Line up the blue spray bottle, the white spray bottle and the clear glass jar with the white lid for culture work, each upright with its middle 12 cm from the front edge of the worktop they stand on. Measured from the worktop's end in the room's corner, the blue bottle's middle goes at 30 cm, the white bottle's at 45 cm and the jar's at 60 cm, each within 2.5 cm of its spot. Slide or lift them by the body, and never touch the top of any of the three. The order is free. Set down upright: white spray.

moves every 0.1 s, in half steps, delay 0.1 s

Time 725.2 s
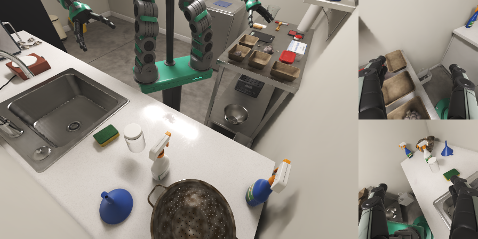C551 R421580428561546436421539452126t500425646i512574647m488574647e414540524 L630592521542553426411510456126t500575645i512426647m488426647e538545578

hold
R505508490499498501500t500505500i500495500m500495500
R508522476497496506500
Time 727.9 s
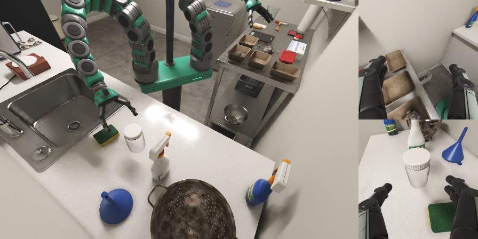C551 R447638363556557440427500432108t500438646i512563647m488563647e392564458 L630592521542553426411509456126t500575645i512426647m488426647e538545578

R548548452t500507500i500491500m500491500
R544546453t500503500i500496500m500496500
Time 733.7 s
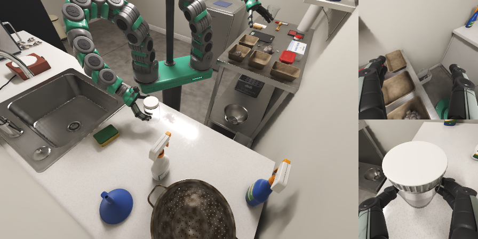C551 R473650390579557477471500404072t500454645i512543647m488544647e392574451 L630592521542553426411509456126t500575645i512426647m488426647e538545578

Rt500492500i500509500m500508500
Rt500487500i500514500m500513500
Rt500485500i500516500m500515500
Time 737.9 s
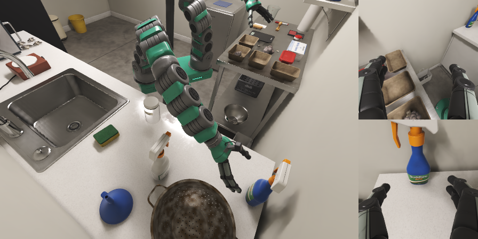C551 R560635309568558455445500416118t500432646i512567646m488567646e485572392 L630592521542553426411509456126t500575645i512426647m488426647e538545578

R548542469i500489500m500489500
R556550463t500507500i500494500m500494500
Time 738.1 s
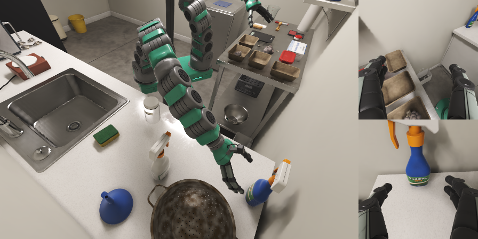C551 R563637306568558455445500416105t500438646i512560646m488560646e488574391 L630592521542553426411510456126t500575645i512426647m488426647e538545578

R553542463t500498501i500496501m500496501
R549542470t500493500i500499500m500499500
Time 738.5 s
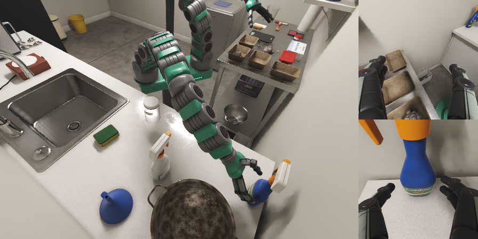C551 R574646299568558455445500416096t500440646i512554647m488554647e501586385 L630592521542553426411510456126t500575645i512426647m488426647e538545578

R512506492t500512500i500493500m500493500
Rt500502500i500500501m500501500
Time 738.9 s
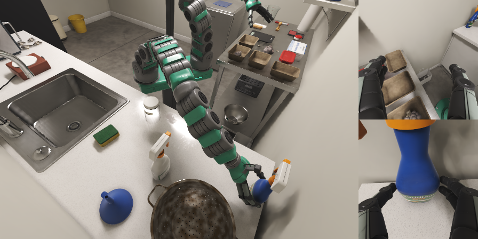C551 R577649297568558455445500417086t500447646i512550647m488550647e504590384 L630592521542553426411510456126t500575645i512426647m488426647e538545578

Ri500500499m500499500
Rt500505500i500496500m500495500
Ri500495500
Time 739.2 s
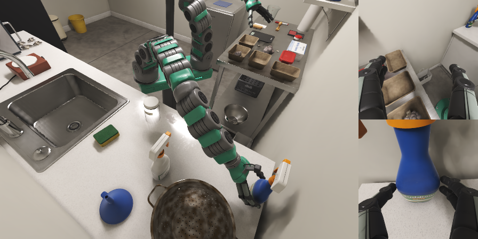C551 R577649297568558455445500417090t500446646i512553647m488553647e504590384 L630592521542553426411509456126t500575645i512426647m488426647e538545578

Ri500495500m500495500
Rt500503500i500495500m500495500
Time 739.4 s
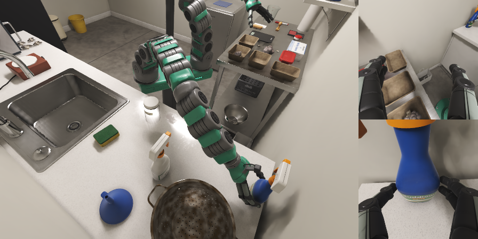C551 R577649297568558455445500417083t500449646i512550647m488549647e504590384 L630592521542553426411509456126t500575645i512426647m488426647e538545578

Ri500495500m500495500
Rt500502500i500495500m500495500
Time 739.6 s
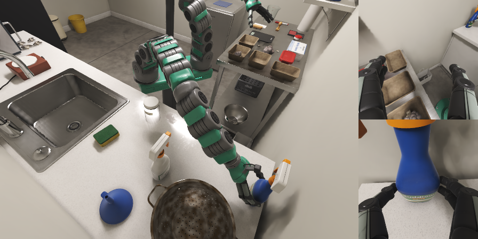C551 R577649297568558455445500417079t500450646i512547647m488547647e504590384 L630592521542553426411509456126t500575645i512426647m488426647e538545578

Rt500503500i500495500m500499500
Rt500506500i500495500m500495500
Rt500519498i500486499m500486499
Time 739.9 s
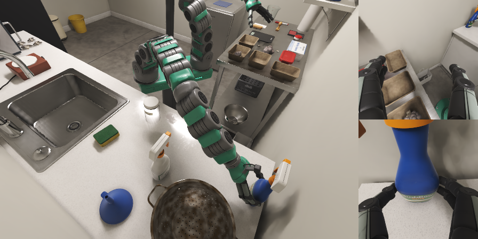C551 R577649297568558455445500417075t500452646i512544647m488545647e504590384 L630592521542553426411509456126t500575645i512426647m488426647e538545578

Rt500531495i500477497m500476497
Rt500532494i500476496m500475496
Rt500534493i500473495m500473495
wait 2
R500492500
R499484501
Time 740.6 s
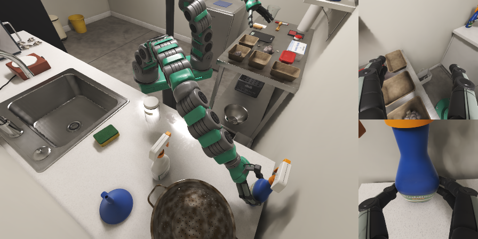C551 R577649297568558455445500417072t500454645i512543646m488543646e504590384 L630592521542553426411509456126t500575645i512426647m488426647e538545578

R493478510499506499500
R482480522499512499500
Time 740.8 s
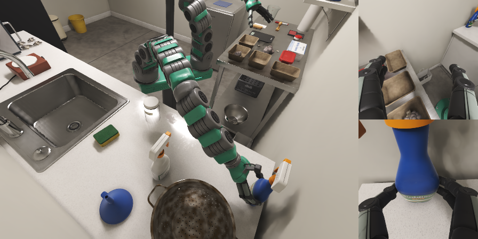C551 R577648297568558455445500417072t500454645i512543646m488543646e504589384 L630592521542553426411509456126t500575645i512426647m488426647e538545578

R471480542500520500500
R460484557501526501500
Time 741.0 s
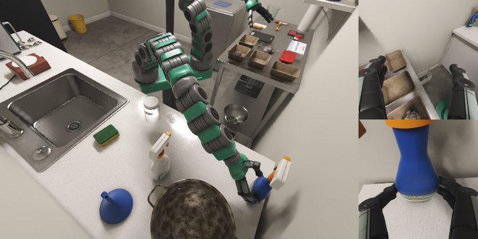C551 R575646299566557452441500419072t500454645i512543646m488543646e502585386 L630592521542553426411509456126t500575645i512426647m488426647e538545578

R456484567500530500500
R450492569500532500500
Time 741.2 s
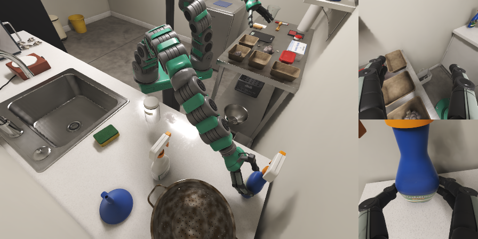C551 R571644305561557446434500425072t500454645i512543646m488543646e499578392 L630592521542553426411509456126t500575645i512426647m488426647e538545578

R446498574501534501500
R441498578501536501500
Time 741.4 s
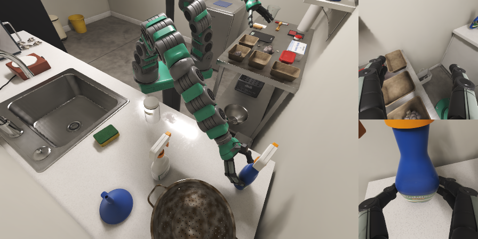C551 R566644312555557439426500433072t500454645i512543646m488543646e496572399 L630592521542553426411509456126t500575645i512426647m488426647e538545578

R438500580503538500500
R437498582501540501500
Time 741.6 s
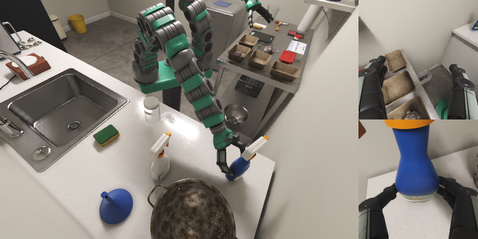C551 R560643320547557432418500443072t500454645i512543646m488543646e496566407 L630592521542553426411509456126t500575645i512426647m488426647e538545578

R433500583501540501500
R431502584501540501500
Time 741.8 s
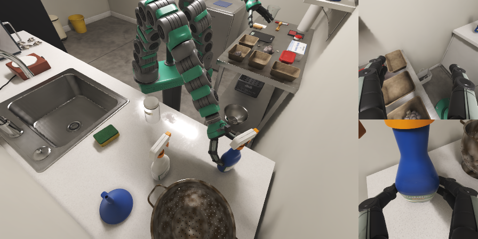C551 R553643328537557426411500455072t500454645i512543646m488543646e499561417 L630592521542553426411509456126t500575645i512426647m488426647e538544578

R436502578501538501500
R444506566501534501500
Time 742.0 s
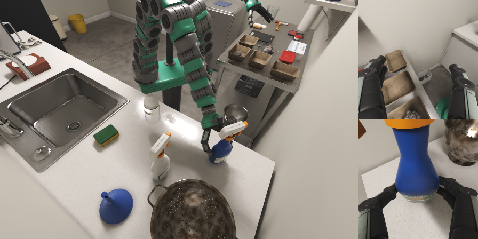C551 R546644337527557422405501468072t500454645i512543646m488543646e503558427 L630592521542553426411509456126t500575645i512426647m488426647e538545578

R456512553501526501500e548502573
R469508537501520501500e534504550
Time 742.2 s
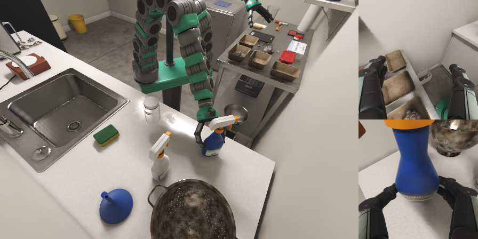C551 R540644345517557420402500480072t500454645i512543646m488543646e507557437 L630592521542553426411509456126t500575645i512426647m488426647e538545578

R484506521501512501500e520504527
R495504510e511502512
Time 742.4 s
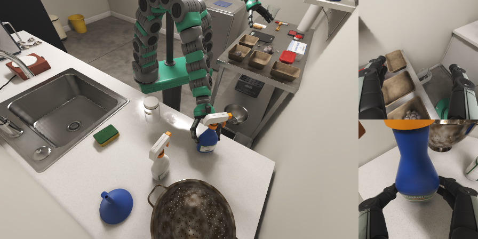C551 R536645349511557419401500487072t500454645i512543646m488543646e510557442 L630592521542553426411509456126t500575645i512426647m488426647e538545578

Re504502504
hold
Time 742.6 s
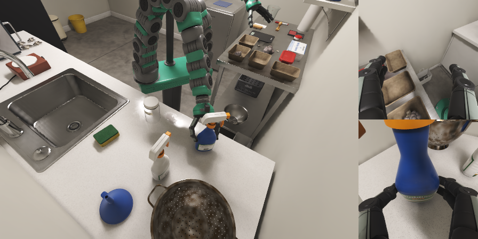C551 R535646350509558419401500489072t500454645i512543646m488543646e511557443 L630592521542553426411510456126t500575645i512426647m488426647e538545578

R499498501
R499502501
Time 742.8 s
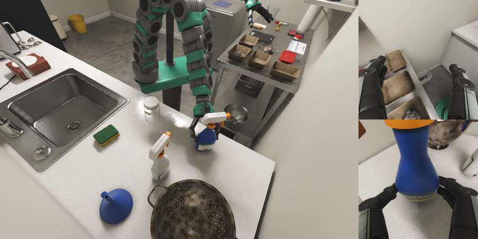C551 R535646350509558419401500489072t500454645i512543646m488543646e512557443 L630592521542553426411509456126t500575645i512426647m488426647e538545578

R501510501
R501514501
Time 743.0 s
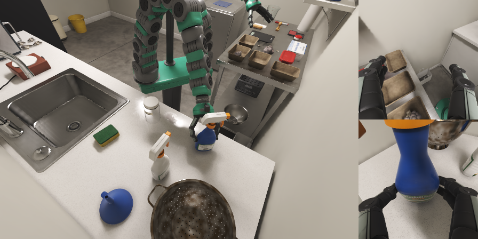C551 R535646350509558419401500489072t500454645i512543646m488543646e511557443 L630592521542553426411509456126t500575645i512426647m488426647e538545578

R500510500
R500504500
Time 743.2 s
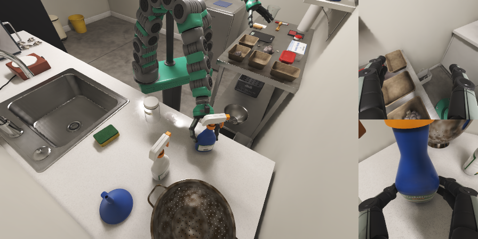C551 R535648350509558419401500489072t500454645i512543646m488543646e512558442 L630592521542553426411509456126t500575645i512426647m488426647e538545578

hold
hold
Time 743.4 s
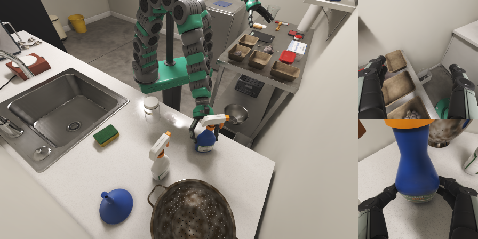C551 R535649350509558419401500489072t500454645i512543646m488543646e512559441 L630592521542553426411509456126t500575645i512426647m488426647e538545578

Rt500532494i500475496m500475496
R500500500t500516499i500488499m500488499
Rt500499500i500500501m500500501
R499498501i500501500m500501500
Rt500498500i500501500m500501500
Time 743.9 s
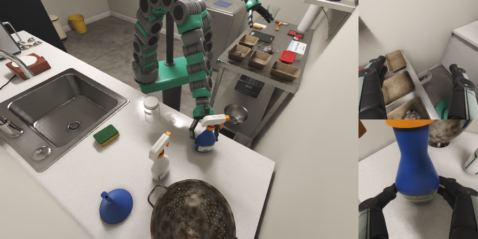C551 R535649350509558419401500489074t500453645i512544647m488544647e511559441 L630592521542553426411509456126t500575645i512426647m488426647e538545578

Rt500499500i500502500m500502500
Rt500498500i500503500m500503500
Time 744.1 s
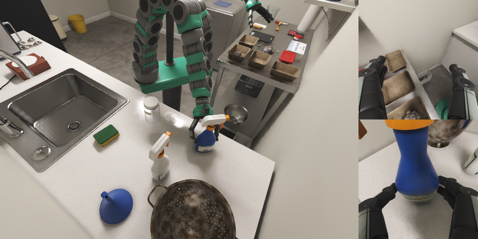C551 R535648350509558419401500489077t500451645i512545647m488545647e511558441 L630592521542553426411509456126t500575645i512426647m488426647e538545578

Rt500492500i500509500m500509500
Rt500487500i500514500m500514500
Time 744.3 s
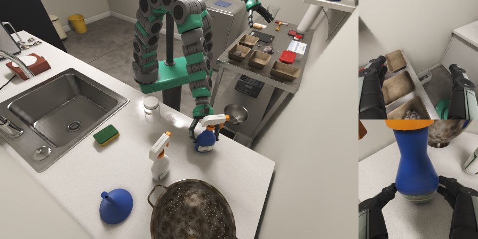C551 R535648350509558419401500489080t500450645i512547647m488547647e511558441 L630592521542553426411509456126t500575645i512426647m488426647e538545578

Rt500486500i500515500m500515500
Rt500500501i500500499m500500499
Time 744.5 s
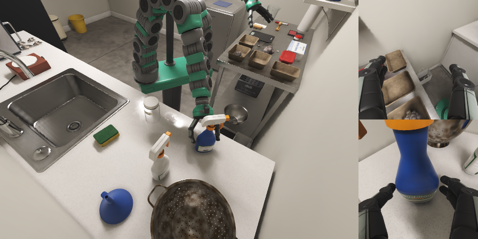C551 R535648350509558419401500489097t500441645i512556647m488556647e511558441 L630592521542553426411509456126t500575645i512426647m488426647e538545578

R500494511t500501500i500500499m500501499
R496484525t500502500i500500499
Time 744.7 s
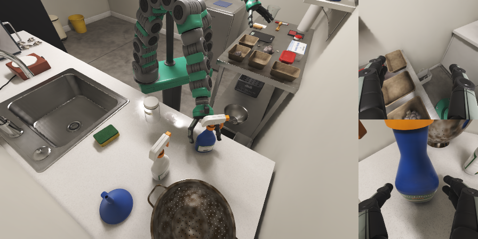C551 R535648350509558419401500489101t500439646i512557647m488557647e511558441 L630592521542553426411509456126t500575645i512426647m488426647e538545578

R495472544i500503500m500503500
R491462555500502500500e495472571
